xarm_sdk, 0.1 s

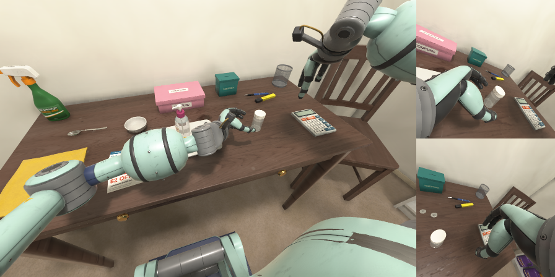R 474 -431 200, 0 0 -100, 73 -68 0, 56, tips 15 11 124, 24 82 126, 6 82 125, -10 40 66. L 494 -272 86, 1 -91 -42, -100 -1 0, 66, tips 15 -6 124, 24 -87 126, 6 -88 125, -10 -40 66. Camera 124 -23 448, 66 -19 -72, -28 -96 0
right.set_servo_cartesian([474.4, -431.1, 200.4, -179.8, 0.2, 47.0])
right.set_gripper_position(497)
right.move_thumb(15.2, 11.0, 124.4)
right.move_index(23.6, 82.4, 125.8)
right.move_middle(5.8, 82.0, 125.1)
right.move_ring(-10.3, 39.9, 65.6)
left.set_servo_cartesian([494.5, -271.6, 85.9, 179.5, -65.2, -88.9])
left.set_gripper_position(587)
left.move_thumb(15.2, -6.2, 124.4)
left.move_index(24.0, -87.4, 125.8)
left.move_middle(6.1, -87.6, 125.4)
left.move_ring(-10.0, -39.9, 65.6)

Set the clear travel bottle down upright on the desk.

right.set_servo_cartesian([474.8, -430.7, 200.1, -179.8, 0.2, 46.8])
right.set_gripper_position(501)
right.move_thumb(15.3, 11.1, 124.5)
right.move_middle(5.8, 83.0, 125.1)
right.move_ring(-10.4, 39.9, 65.7)
left.set_servo_cartesian([464.4, -254.1, 108.3, 179.4, -65.2, -89.1])
left.set_gripper_position(591)
left.move_thumb(14.9, -5.6, 124.5)
left.move_index(23.9, -87.6, 125.8)
left.move_middle(6.0, -87.9, 125.4)
left.move_ring(-10.0, -39.9, 65.8)
